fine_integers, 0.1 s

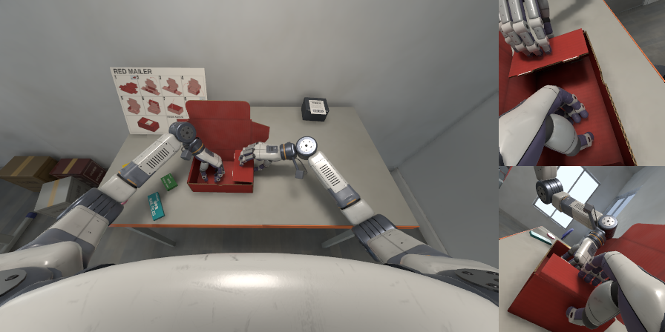R 488 -1 863, 4 57 -82, 5 82 57, 52, tips 15 13 124, 21 80 125, 4 80 125, -13 81 121, -27 83 109. L 462 158 806, -34 19 -92, -14 96 25, 24, tips 15 -28 125, 22 -66 125, 4 -67 125, -13 -67 121, -28 -69 109. Base. Head 0 56. Camera 117 -1 1406, 56 0 -83, 0 -100 0
48771,-65,86348,856,29789,9269,5170,1515,1330,12433,2100,8032,12522,410,7967,12523,-1256,8086,12140,-2722,8265,10913,46239,15789,80600,2542,-27851,-3159,2383,1465,-2763,12457,2151,-6635,12523,374,-6658,12486,-1273,-6668,12127,-2758,-6883,10908,0,0,0,-5,9760

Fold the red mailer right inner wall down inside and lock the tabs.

49059,398,85512,868,30493,6775,5102,1520,1324,12433,2102,7997,12522,411,7980,12564,-1259,8070,12138,-2735,8306,10958,46200,15903,79615,2527,-27620,-3290,2443,1510,-2706,12488,2125,-6700,12577,372,-6665,12483,-1737,-8896,12448,-2769,-6845,10919,0,-7,-4,-20,9759
